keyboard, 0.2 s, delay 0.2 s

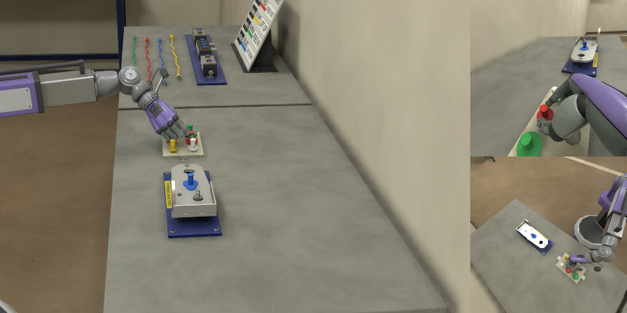R -119 758 1890, 67 72 18, 26 0 -97, 9, tips 15 27 122, 15 67 123, 6 36 87, -9 32 79, -18 32 70. Base. Camera 797, 1 40 92, 100 -2 0

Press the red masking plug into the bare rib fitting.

> x4 thumb -1 5 0 index 0 -1 0
